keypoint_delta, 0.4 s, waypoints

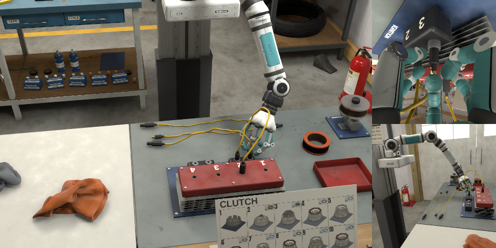R 246 1054 1216, -39 76 -52, 10 -53 -85, 35, tips 0 -31 147, 26 -8 108, 15 20 147, 12 -17 93, -23 -8 146. Base. Camera 1164, 0 61 79, 100 0 0

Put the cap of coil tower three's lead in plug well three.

R525474555488494500499506506t500499501i500500500m500500500r500500500l500500500 B500500500
